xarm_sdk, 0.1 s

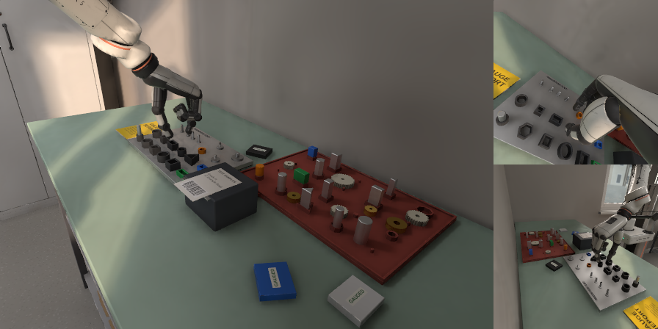R 637 413 81, 2 3 -100, 100 -2 2, 20, tips 21 37 176, 22 96 178, 9 62 105, -14 57 94, -31 55 84. Base. Camera 278 -319 394, 57 68 -46, 78 -63 3
arm.set_servo_cartesian([636.8, 413.2, 81.2, 178.9, -1.5, 88.9])
arm.set_gripper_position(127)
arm.move_thumb(21.3, 37.2, 176.2)
arm.move_index(21.8, 96.2, 177.8)
arm.move_middle(8.8, 61.5, 105.3)
arm.move_ring(-14.2, 57.0, 93.8)
arm.move_little(-30.7, 55.1, 84.3)
base.move(0.0, 0.0, 0.0)

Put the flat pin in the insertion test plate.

arm.set_servo_cartesian([658.8, 364.6, 83.4, 178.8, -1.3, 88.7])
arm.set_gripper_position(123)
arm.move_thumb(21.4, 37.3, 176.2)
arm.move_index(21.7, 95.3, 177.6)
arm.move_middle(8.4, 62.0, 105.6)
arm.move_ring(-14.3, 57.3, 93.4)
arm.move_little(-30.4, 55.0, 84.3)
base.move(0.2, -0.2, 0.0)
